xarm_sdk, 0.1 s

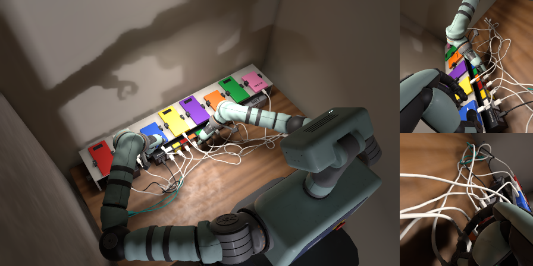R 511 -17 833, 17 2 -99, -3 100 2, 5, tips 15 27 91, 16 50 92, 6 38 52. L 473 228 1042, 9 2 -100, -26 97 0, 9, tips 15 -24 90, 14 -55 92, 5 -36 62. Base. Camera -86 446 2074, 44 -32 -84, -56 -83 2
right.set_servo_cartesian([510.9, -16.6, 833.0, 178.9, 9.6, -178.6])
right.set_gripper_position(51)
right.move_thumb(14.8, 26.6, 90.7)
right.move_index(16.1, 50.4, 92.3)
right.move_middle(5.7, 37.5, 52.1)
left.set_servo_cartesian([472.8, 228.4, 1042.5, -179.8, 5.1, -165.2])
left.set_gripper_position(99)
left.move_thumb(14.6, -23.7, 90.4)
left.move_index(14.4, -55.2, 91.8)
left.move_middle(5.5, -36.2, 62.5)
base.move(0.0, 0.0, 0.0)

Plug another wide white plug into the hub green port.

right.set_servo_cartesian([508.8, -18.3, 831.4, 180.0, 11.7, -184.5])
right.set_gripper_position(0)
right.move_thumb(17.3, 37.5, 85.7)
right.move_index(16.7, 40.8, 87.3)
right.move_middle(5.7, 37.6, 52.0)
left.set_servo_cartesian([473.1, 228.1, 1042.4, -179.8, 5.1, -165.2])
left.set_gripper_position(97)
left.move_thumb(14.6, -23.3, 90.7)
left.move_index(14.2, -54.9, 91.7)
left.move_middle(5.5, -36.2, 62.7)
base.move(0.2, 0.0, 0.0)
